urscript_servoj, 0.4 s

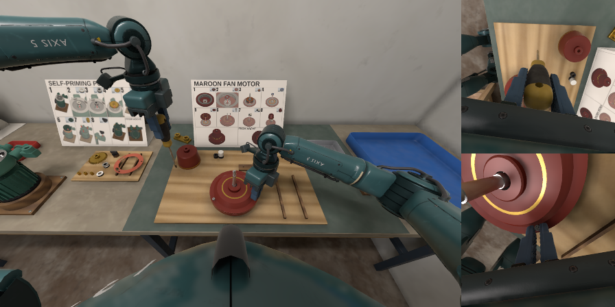R joints 58 30 -69 103 -105 97 18, 392 -81 872, -17 10 -98, 74 -64 -20, 8. L joints 118 40 -111 96 -69 85 130, 474 187 1070, 0 0 -100, 98 -20 0, 33. Torso joints 406. Base. Head 0 45. Camera 111 0 1337, 71 0 -70, 0 -100 0
servoj([1.0102, 0.5214, -1.2128, 1.7943, -1.8307, 1.6934, 0.3174]) # right
rq_move(237) # right
servoj([2.0657, 0.6899, -1.9420, 1.6824, -1.2012, 1.4904, 2.2754]) # left
rq_move(180) # left
set_torso([0.406])
set_base([0.000, 0.000, 0.0000])
set_head([0.0011, 0.7790])

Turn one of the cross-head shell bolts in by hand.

servoj([0.9262, 0.6617, -1.1842, 2.0071, -1.9793, 1.5023, 0.3283]) # right
rq_move(255) # right
rq_move(212) # left
